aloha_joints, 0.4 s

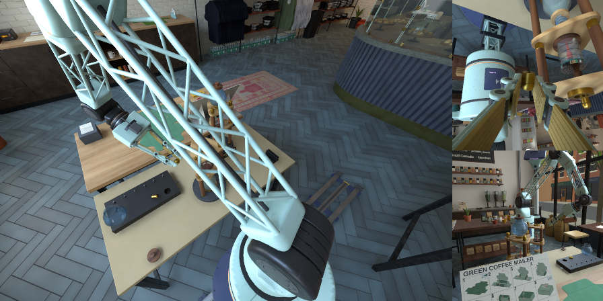R joints -16 45 105 -13 81 6, 538 68 1093, -67 -43 -61, 40 -90 19, 22. Torso joints 234. Base. Camera 42 162 1661, 53 -40 -75, -60 -80 0
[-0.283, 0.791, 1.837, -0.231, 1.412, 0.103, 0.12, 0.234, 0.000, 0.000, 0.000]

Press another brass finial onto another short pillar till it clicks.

[-0.314, 0.877, 1.809, -0.337, 1.621, -0.011, 0.00, 0.234, 0.000, 0.000, 0.000]
